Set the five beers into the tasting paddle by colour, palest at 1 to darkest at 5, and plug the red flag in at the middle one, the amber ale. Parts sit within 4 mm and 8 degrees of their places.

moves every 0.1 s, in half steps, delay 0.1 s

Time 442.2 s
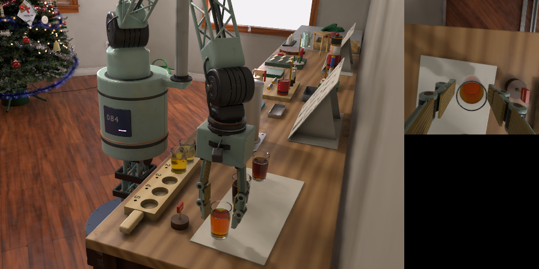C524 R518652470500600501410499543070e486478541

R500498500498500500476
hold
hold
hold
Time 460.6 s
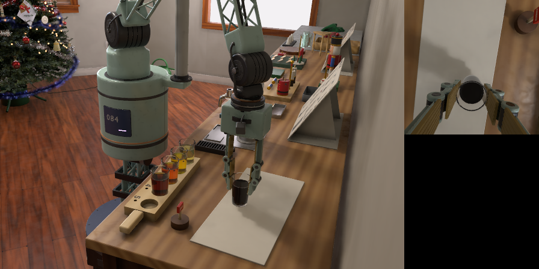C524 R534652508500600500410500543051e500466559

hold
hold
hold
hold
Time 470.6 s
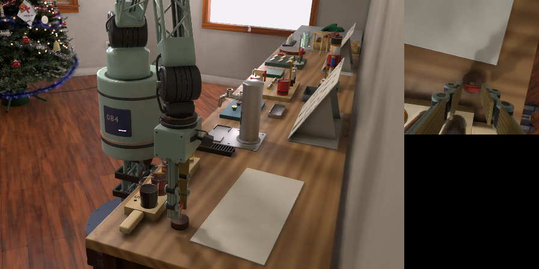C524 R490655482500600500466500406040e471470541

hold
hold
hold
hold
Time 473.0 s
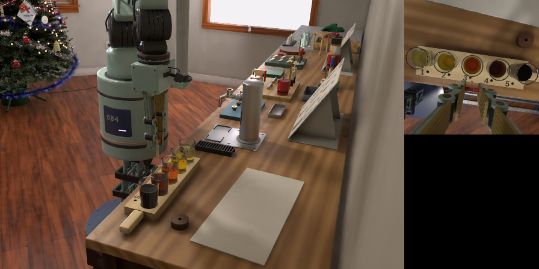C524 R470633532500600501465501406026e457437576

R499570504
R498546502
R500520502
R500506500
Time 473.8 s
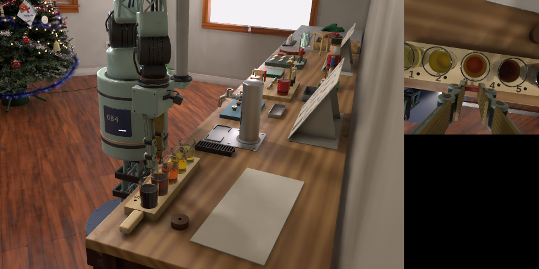C524 R470647533500600500465500406026e461448561

R500508500
R500512500
R500510500
R500510500
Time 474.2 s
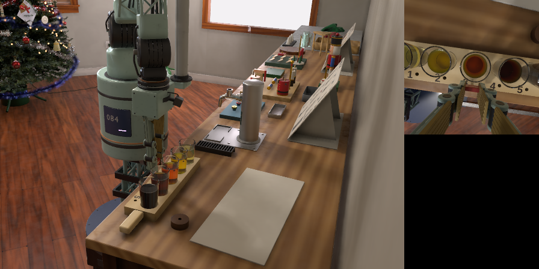C524 R470649533500600500465500406026e462449560

R498510500
R500512500
R500512500
R500510500
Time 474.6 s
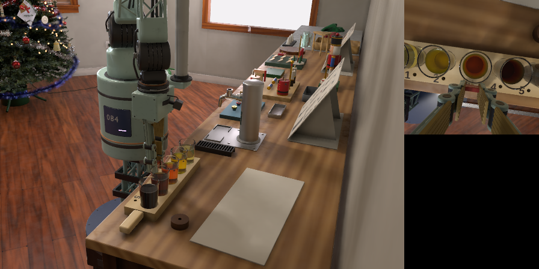C524 R470651533500600500465500406026e462451558

R500510500
R500510500
R500510500
hold
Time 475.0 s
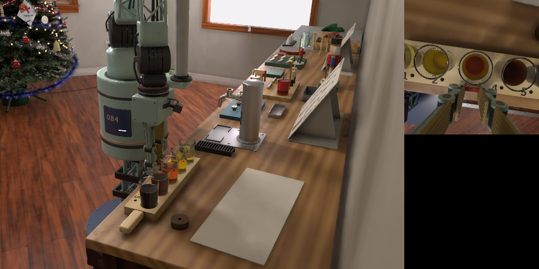C524 R470653533500600500465500406026e463453556

hold
R500500500
hold
hold
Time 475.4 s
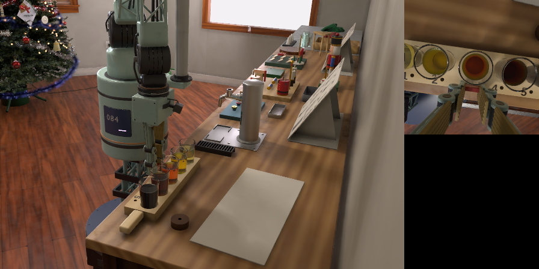C524 R470653533500600500465500406026e463453556

hold
hold
hold
R500500500500500500518
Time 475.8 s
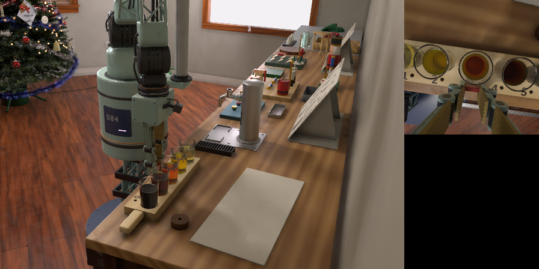C524 R470653533500600500465500406026e463453555

hold
hold
hold
hold
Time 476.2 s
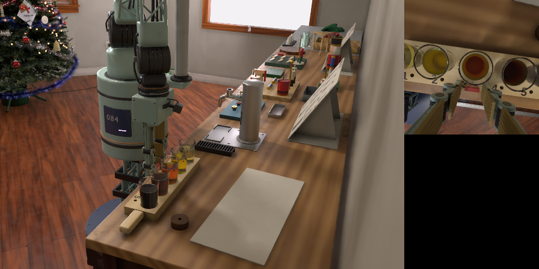C524 R470653533500600500465500406044e463453555

hold
R500492500500500500504
R500476500
R498452502
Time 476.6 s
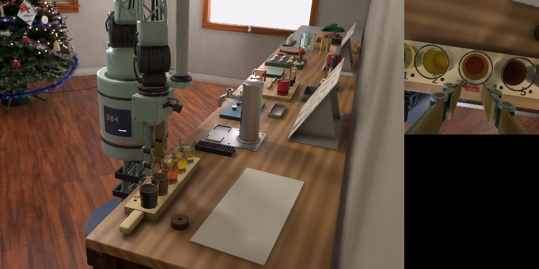C524 R470652533500600500465500406045e463453556

R496430503
R485418506
R467418511
R454424516500500500532
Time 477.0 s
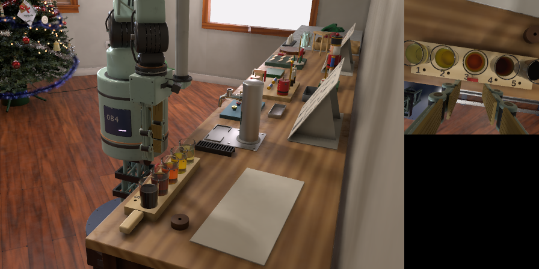C524 R467637534500600500465500406048e458442569

R448432519
R454444516
R467462513
R483480506
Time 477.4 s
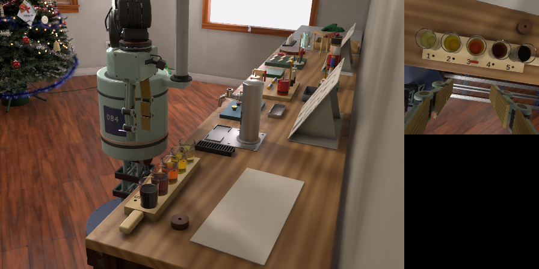C524 R457623538501600499465499406080e448431584

R492494503
hold
hold
hold
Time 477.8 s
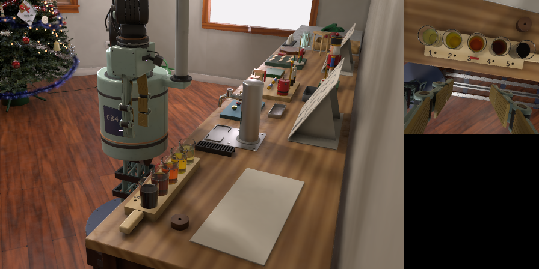C524 R456621539501600500465500406080e446429587

hold
hold
hold
hold
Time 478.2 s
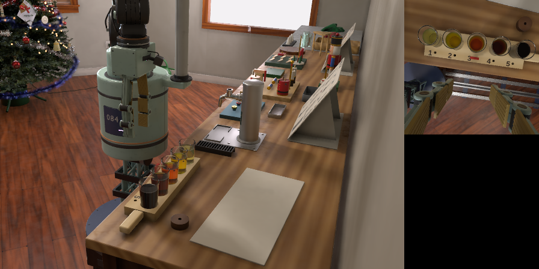C524 R456621539500600500465500406080e446429587

hold
hold
hold
hold
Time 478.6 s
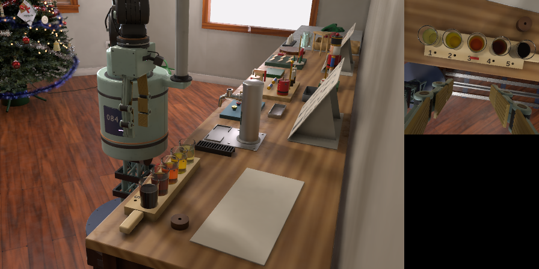C524 R456621539500600500465500406080e446429587

hold
hold
hold
hold
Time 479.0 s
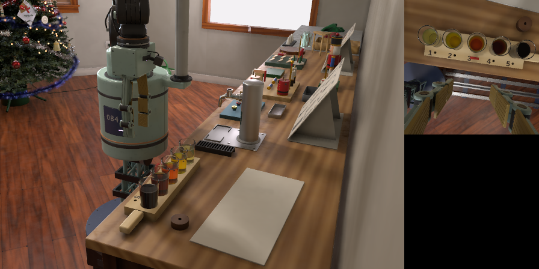C524 R456621539500600500465500406080e446429587

hold
hold
hold
hold
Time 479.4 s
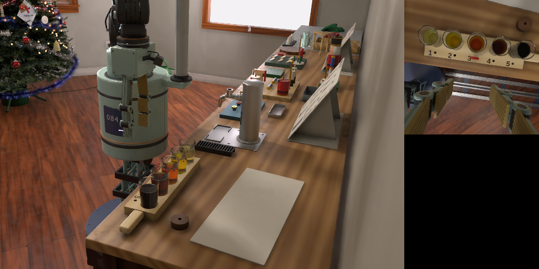C524 R456621539500600500465500406080e446429587

done
